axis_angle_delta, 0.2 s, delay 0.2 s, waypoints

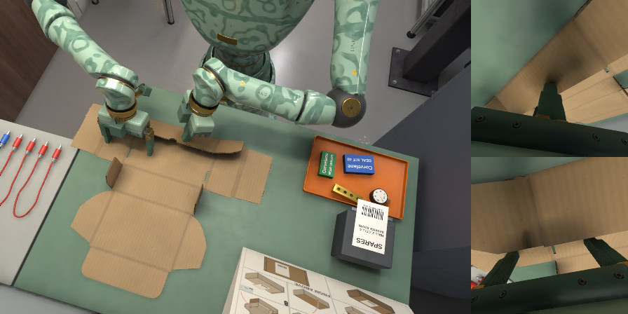R 518 -147 797, 32 2 -95, -4 100 0, 110. L 455 -4 829, 35 -25 -90, 81 57 15, 0. Base. Camera 741 188 1591, -34 -6 -94, -33 94 6

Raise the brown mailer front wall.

right position: -0.1 -0.1 -1.8; rotation: -0.03 0.94 0.35 1.3; gripper: 11.0
left position: 1.0 0.1 -1.6; rotation: -0.31 0.26 0.91 4.0
base: 0.0 0.0 0.0
